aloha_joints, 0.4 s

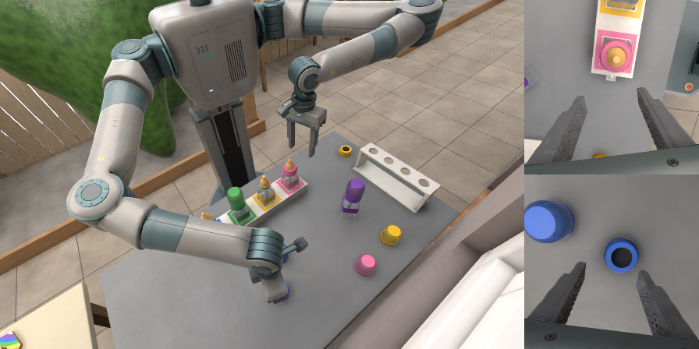R joints 77 31 -93 79 -99 79 -26, 685 -204 58, -2 0 -100, 97 -26 -1, 68. L joints 94 32 -99 135 87 -82 33, 412 104 195, 0 -1 -100, -94 -34 0, 68. Torso joints 763. Base. Camera 863 -262 760, -59 27 -76, 52 85 -10
[1.645, 0.556, -1.732, 2.362, 1.520, -1.435, 0.579, 0.53, 1.347, 0.540, -1.622, 1.378, -1.722, 1.378, -0.452, 0.53, 0.763, 0.000, 0.000, 0.000]

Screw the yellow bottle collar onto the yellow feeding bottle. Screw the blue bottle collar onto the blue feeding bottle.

[1.560, 0.853, -1.843, 2.428, 1.351, -1.392, 0.603, 0.53, 1.340, 0.487, -1.625, 1.306, -1.729, 1.362, -0.601, 0.53, 0.761, 0.000, 0.000, 0.000]
